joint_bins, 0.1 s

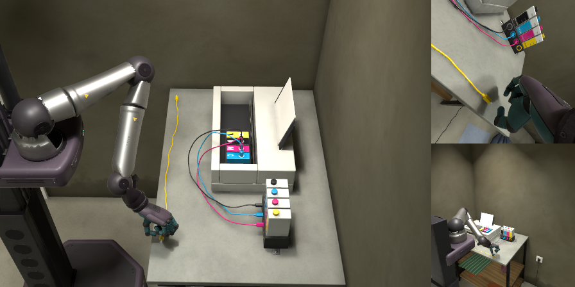R joints -39 92 -40 126 0 -54 38, 394 -122 41, 0 -38 -92, 100 0 0, 14, tips 18 26 107, 17 68 108, 6 44 74, -10 40 66, -22 39 60. Torso joints 844. Base. Camera 563 -1030 1448, 1 69 -73, 100 -1 0

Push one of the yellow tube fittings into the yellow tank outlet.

111 136 131 122 150 145 119 38 128 128 128 128 128 128 128 128 128 128 128 128 128 128 128 128 128 128 128
